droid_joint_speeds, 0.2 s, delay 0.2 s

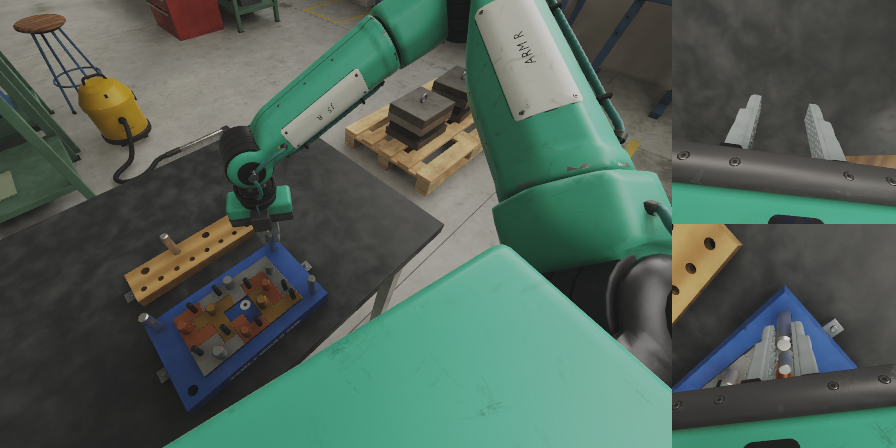R joints 112 26 -124 116 -82 59 102, 483 -90 83, 0 1 -100, -34 -94 -1, 15. L joints 88 65 -86 111 -91 92 -43, 535 349 148, 1 0 -100, -100 0 -1, 45. Torso joints 648. Base. Camera 120 -36 571, 52 -31 -79, -50 -86 0

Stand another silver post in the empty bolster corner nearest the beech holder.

[-0.01, -0.01, 0.00, -0.02, 0.00, 0.00, -0.01, 0.74, 0.00, 0.00, 0.00, -0.01, 0.00, 0.00, -0.01, 0.59, -0.001, 0.000, 0.000, 0.00]
